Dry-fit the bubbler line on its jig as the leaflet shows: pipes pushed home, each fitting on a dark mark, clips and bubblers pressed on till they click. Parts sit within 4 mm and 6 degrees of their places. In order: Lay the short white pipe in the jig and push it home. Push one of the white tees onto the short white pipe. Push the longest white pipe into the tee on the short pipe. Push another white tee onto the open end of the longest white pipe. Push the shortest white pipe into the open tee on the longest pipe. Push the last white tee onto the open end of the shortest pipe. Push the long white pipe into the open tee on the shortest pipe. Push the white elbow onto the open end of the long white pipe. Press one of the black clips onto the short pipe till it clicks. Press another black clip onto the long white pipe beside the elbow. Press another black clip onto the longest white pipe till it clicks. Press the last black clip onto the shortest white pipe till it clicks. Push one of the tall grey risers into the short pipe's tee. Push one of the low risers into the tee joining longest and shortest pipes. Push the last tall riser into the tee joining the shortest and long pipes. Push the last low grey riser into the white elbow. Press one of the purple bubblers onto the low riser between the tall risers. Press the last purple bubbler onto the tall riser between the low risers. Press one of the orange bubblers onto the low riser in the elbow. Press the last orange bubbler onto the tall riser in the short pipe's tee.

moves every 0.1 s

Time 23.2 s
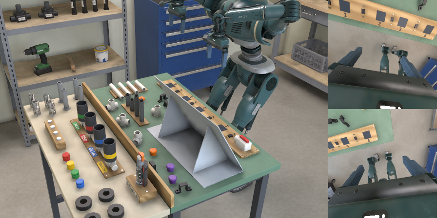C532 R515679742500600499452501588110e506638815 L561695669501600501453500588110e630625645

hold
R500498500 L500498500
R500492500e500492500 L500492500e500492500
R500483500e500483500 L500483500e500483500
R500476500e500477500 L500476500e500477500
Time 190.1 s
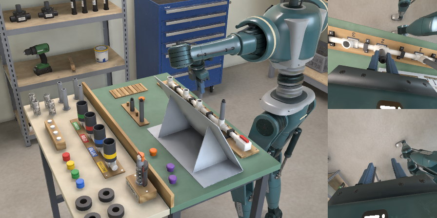C532 R659718748500600500546499411050e729643731 L543725649518598510547500412020e513646576

L498509500
L499513499
L500514499
L500514500
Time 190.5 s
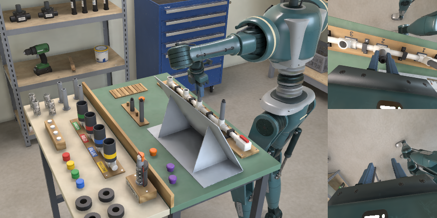C532 R659718748500600500546499411050e729643731 L543730649518598510547500412020e512648577

L499514500
L499512499
L500509499
L500505500
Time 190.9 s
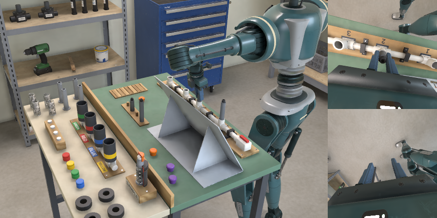C532 R659718748500600500546500411050e728643731 L543734649518598510547500412020e512650578

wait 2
L500501500
L500501500500500500522
hold
L500500500
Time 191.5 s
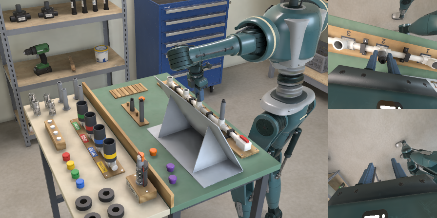C532 R659718748500600500546499411050e728643731 L543734649518598510547500412031e512650578

hold
hold
hold
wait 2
L500490500
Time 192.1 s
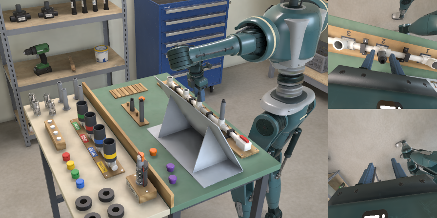C532 R659718748500600500546499411050e729643731 L543734649518598510547500412042e512650578

L499479500
L496469500500498500500
L490466500500496500500e503485489
L476468501499490501500
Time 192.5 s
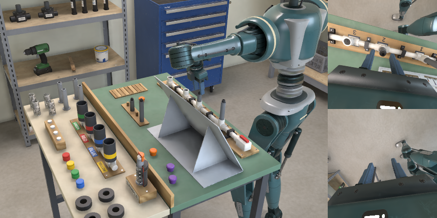C532 R659718748500600500546499411050e729644731 L541723649518598511549500413042e513645574

L461474502498484502500
L447480503497478503500
L438486503496475504500
L432490503496473504500
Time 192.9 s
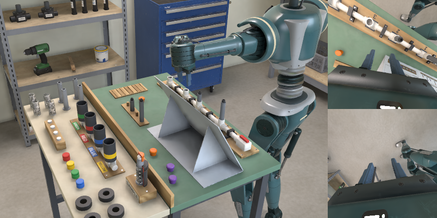C532 R659718748500600500546500411050e729644731 L524714650512599511569500428042e514642571

L431493501496472503500
L433495497495472503500
L437495493495474503500
L445496487495477502500e497496509
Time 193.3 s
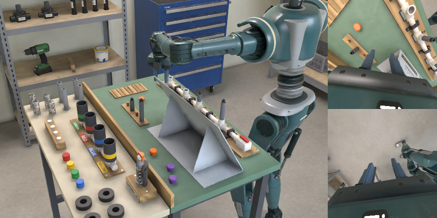C532 R659718748500600500546499411050e729644731 L492711649503600506593499464042e513642575

L453497480496479502500e499496504
L464499471497483501500e503498492
L475501463497488501500e507501484
L482505455498491501500e510502476
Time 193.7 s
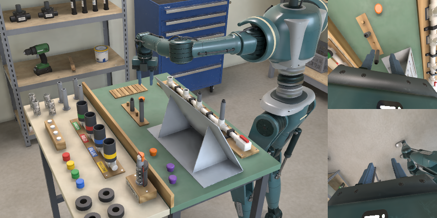C532 R659718748500600500546499411050e729644731 L476710638501600502599499489042e513641573

L487510454498492501500
L493515466
L497515483499497500500
L499510494
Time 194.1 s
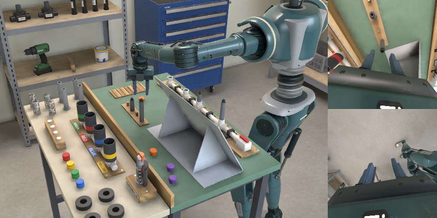C532 R659718748500600500546500411050e729644731 L473715624501600500600499497042e517642566

L499504499
hold
hold
hold
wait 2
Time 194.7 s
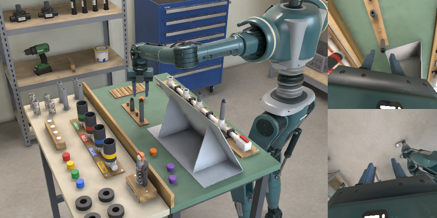C532 R659718748500600500546499411050e729644731 L472716624501600500600499497042e517642566

L501508501
L502517502500501501500
L502525501
L501527501
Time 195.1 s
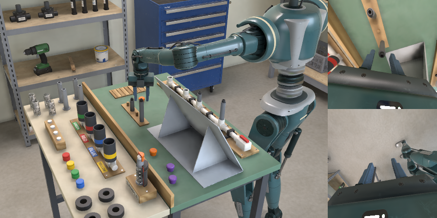C532 R659718748500600500546499411050e729644731 L473724624500600500600500496042e516644567

L500524500
L500517500
L500509500
hold
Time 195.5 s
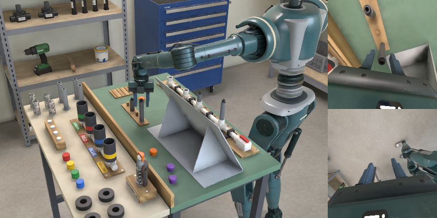C532 R659718748500600500546499411050e729644731 L473730624500600500600500496042e515645569

hold
L500500500500500500460
L500500500500500500460
L500500500500500500464
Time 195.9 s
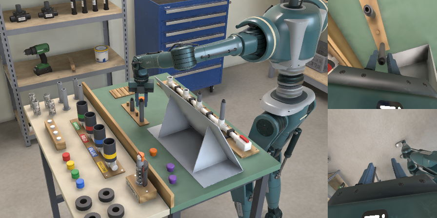C532 R659718748500600500546499411050e729644731 L473730624500600500600500496022e515645569

hold
hold
hold
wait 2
L500490500
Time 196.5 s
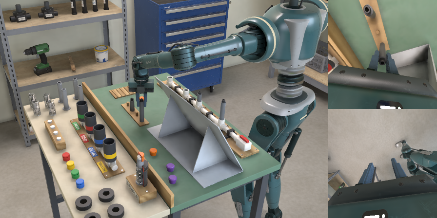C532 R659718748500600500546499411050e729644731 L473730624500600500600500496020e515645569

L500479501
L499470505
L497467514
L495473530e490492520
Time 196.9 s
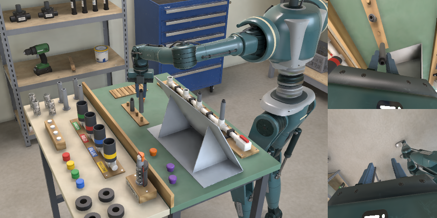C532 R659718748500600500546500411050e729644731 L473719627500600500600500496020e516643568

L494481545e484494535
L498490549500501500500e485496538
L505493547500503500500e489498535
L517493542500506500500e493497527
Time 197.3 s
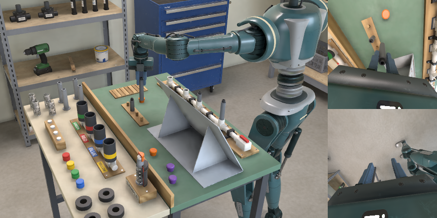C532 R659718748500600500546499411050e728643731 L473713648500600500600500494020e510641583

L529493538500508500500e496495519
L541491535501511500500
L549490532501513500500
L556490528500514500500
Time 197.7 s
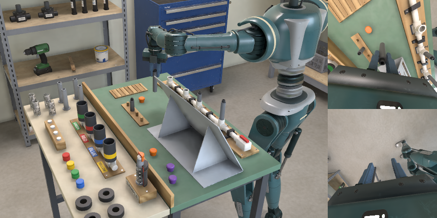C532 R659718748500600500546499411050e729643731 L491710662500600500597501477020e509640590

L560490526500515500500
L562491525500516499500e498493518
L561494524500515499500
L556501521500514499500
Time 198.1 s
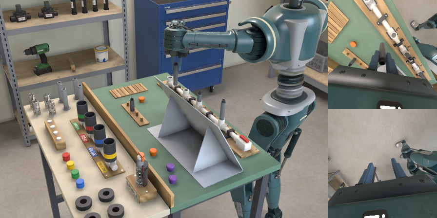C532 R659718748500600500546499411050e729644731 L516706672499600500590501456020e508637597

L546508517500512499500
L530513511500508499500
L515513506
L505509502500501500500
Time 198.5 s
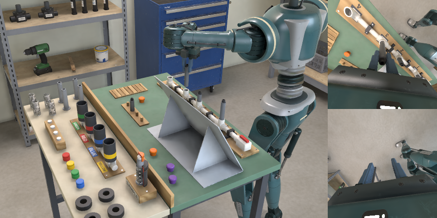C532 R659718748500600500546499411050e729644731 L527711676500600500585500448020e507639605

hold
hold
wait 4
L500504500
L500509499
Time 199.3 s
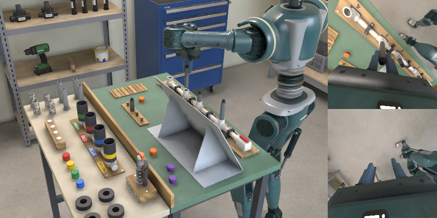C532 R659718748500600500546499411050e729644731 L528712676500600500585500448020e507640606

L500513499
L500515500
L500515500
L500514499
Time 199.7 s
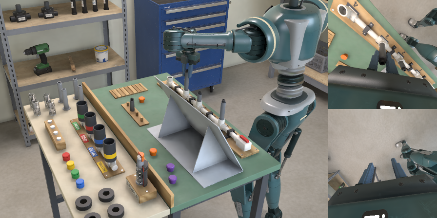C532 R659718748500600500546499411050e729644731 L528718676500600500585500448020e507643606

L500512499
L500509500e500499503
L500505500499500500500e500498503
hold
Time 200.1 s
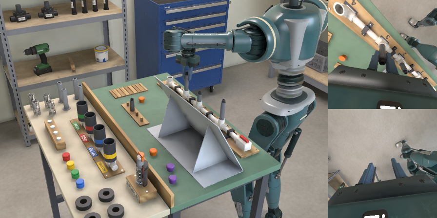C532 R659718748500600500546499411050e729644731 L528722676500600500585500448020e507643607

hold
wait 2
L500500500500500500522
hold
hold
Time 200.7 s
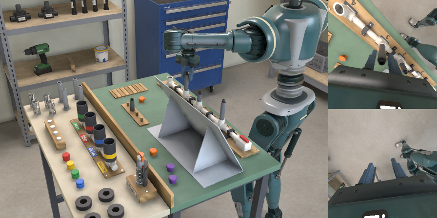C532 R659718748500600500546499411050e729644731 L528722676500600500585500447037e507644607

hold
hold
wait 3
L500488500
L499475500
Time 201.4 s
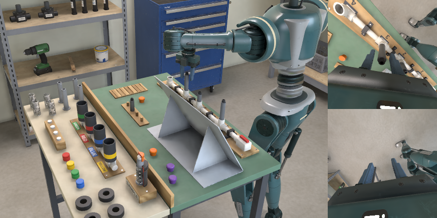C532 R659718748500600500546499411050e729644731 L528720676500600500585500448042e507643607

L493466497500497500500
L484464493500493500500
L466471486500485500500
L449480480500478500500e502492471
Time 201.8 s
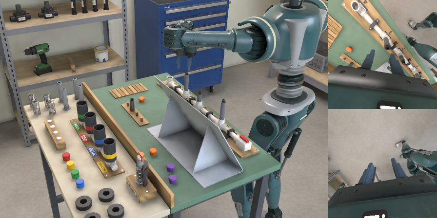C532 R659718748500600500546499411050e729644731 L520706673500600500590500457042e508638600

L439493475500474500500e503496471
L435503472500472500500
L436513471500471500500
L437519472500471500500
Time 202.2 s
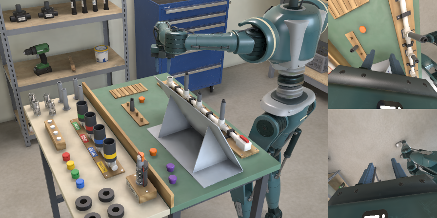C532 R659718748500600500546500411050e729644731 L497706664500600500600500491042e509639590

L438526472500472501500
L440530474500473501500e499509505
L447533476500475501500
L454533480500479501500
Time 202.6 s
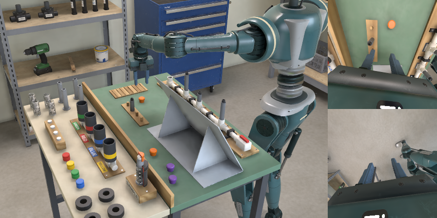C532 R659718748500600500546499411050e729644731 L472716652500600500595500531042e508643590

L470529486500486501500
L484522494500493501500
L495513499
L499505501
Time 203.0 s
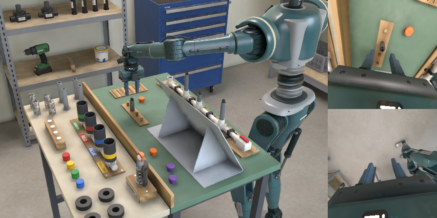C532 R659718748500600500546499411050e729644731 L461728647500600500588500547042e508648594

hold
L500500501500500500500
hold
L500500500
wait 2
L500508500
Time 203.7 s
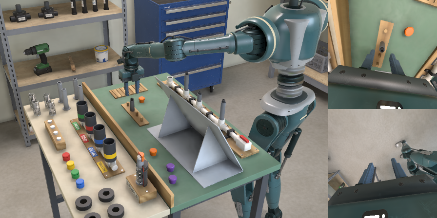C532 R659718748500600500546499411050e729644731 L460728647500600500588500547042e508648595

L499518501
L499528501
L499531501
L500527500
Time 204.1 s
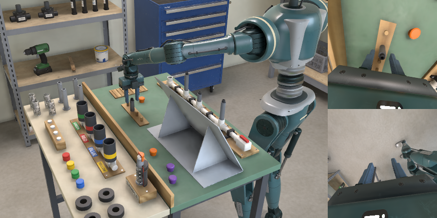C532 R659718748500600500546499411050e729644731 L460739648500600500588500547042e508653598

L500519500
L500510499
hold
L500500500
L500500500500500500460
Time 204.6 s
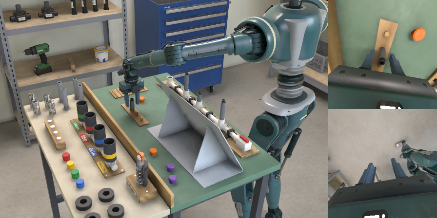C532 R659718748500600500546499411050e729644731 L460743647500600500588500547042e509656600

L500500500500500500460
L500500500500500500460
L500500500500500500467
hold
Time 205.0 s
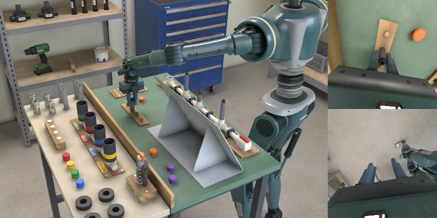C532 R659718748500600500546499411050e729644731 L460743648500600500588500547020e509656600

hold
hold
hold
L500490500e498491499
L501479501
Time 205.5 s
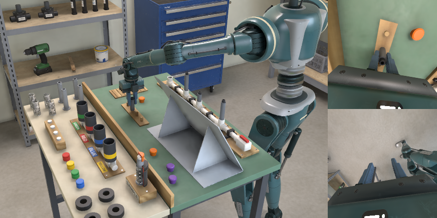C532 R659718748500600500546499411050e729644731 L460740648500600500588500547020e509654600

L503470505500501500500
L508469511500503500500
L519472526500506499500
L529480540499509499500
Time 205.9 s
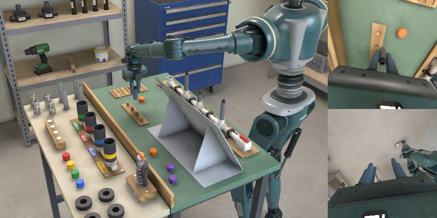C532 R659718748500600500546499411050e729644731 L464730653500600500590500543020e508648597

L536487549499511500500e498493524
L538491553500512500500e500494527
L539493553500512500500e501497532
L539492553500512499500e503498535
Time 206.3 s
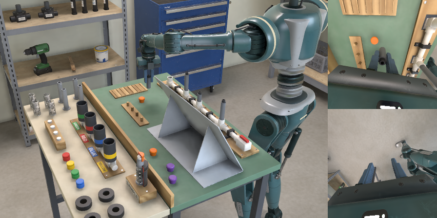C532 R659718748501600500546499411050e728643731 L482725677500600499597500526020e508646609

L540490553500512499500e505498537
L540488553501512500500e507495539
L539488553501512500500
L537490552500512500500
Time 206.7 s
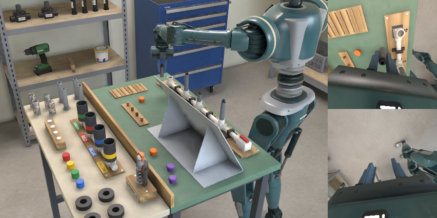C532 R659718748500600500546500411050e728643731 L498720699500600500600500508020e511645625

L533499545500511500500
L527507535500508500500
L516512522501505500500
L507514510
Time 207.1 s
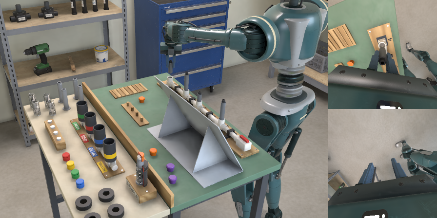C532 R659718748500600500546499411050e728643731 L508723712500600500600500498020e517648639

L502510503
hold
hold
hold
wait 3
